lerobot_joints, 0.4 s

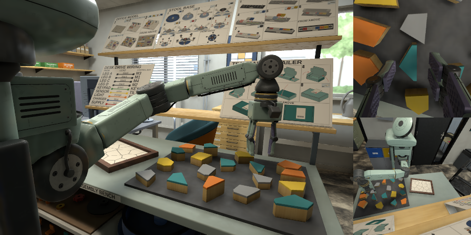R joints -2 108 79 78 74 104 77, 664 -355 105, -1 0 -100, -40 92 0, 49. Torso joints 581. Base. Camera 11 -396 310, 87 45 -18, 46 -89 1
{"j1.pos": -2.2, "j2.pos": 107.5, "j3.pos": 78.7, "j4.pos": 78.1, "j5.pos": 74.4, "j6.pos": 104.4, "j7.pos": 76.7, "grip.pos": 41, "t1.pos": 580.8, "forward.pos": 0.0, "left.pos": 0.0, "turn_left.pos": 0.0}

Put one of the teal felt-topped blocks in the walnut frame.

{"j1.pos": -1.8, "j2.pos": 104.7, "j3.pos": 81.6, "j4.pos": 74.9, "j5.pos": 77.7, "j6.pos": 101.7, "j7.pos": 79.6, "grip.pos": 41, "t1.pos": 580.9, "forward.pos": 0.0, "left.pos": 0.1, "turn_left.pos": 0.0}
